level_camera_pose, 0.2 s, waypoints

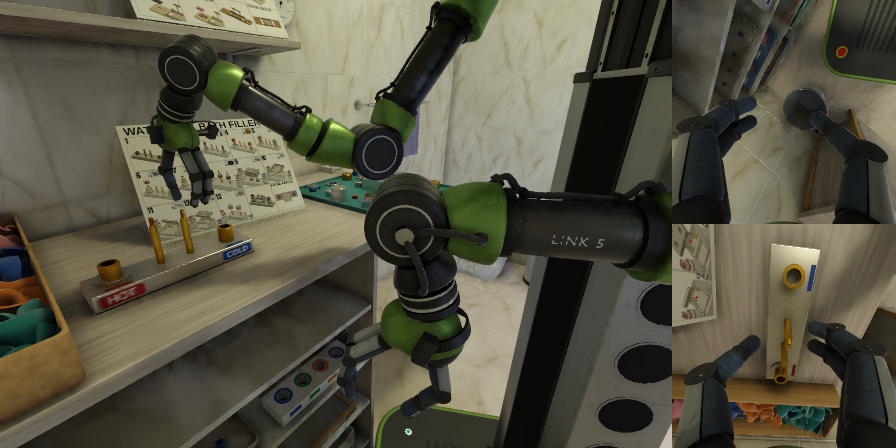R -293 168 602, -1 100 -2, 85 0 -52, 52, tips 0 -35 145, 12 34 147, -12 34 147. L 47 341 295, -36 93 9, 90 37 -21, 60, tips 0 39 145, 12 -38 146, -12 -38 146. Base. Camera 314, -1 36 93, 100 2 0
R427542400499600498585500448052t500500500i500500500m500500500 L512585324464593509590537479060t500500500i500500500m500500500 B500500500

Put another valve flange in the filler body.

R446544428500600499571499430052m500501500 L512585324463593509590538479060i500499500m500499500
